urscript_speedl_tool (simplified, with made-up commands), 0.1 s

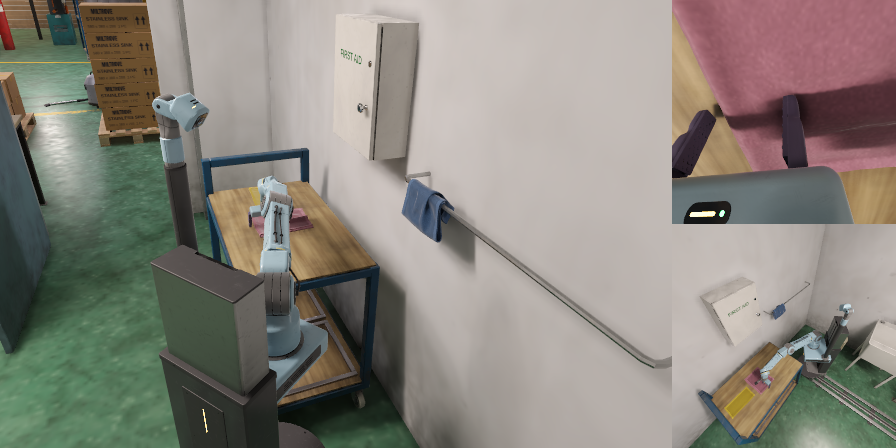R -279 975 1787, -10 97 23, 93 1 38, 72. Base. Camera 1794, 1 48 88, 100 -3 0

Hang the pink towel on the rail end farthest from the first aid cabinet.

speedl(in_tool([0.003, 0.000, -0.009, 0.00, 0.00, 0.00]), a=5)
rq_move(142)
set_base([0.000, 0.000, 0.00])
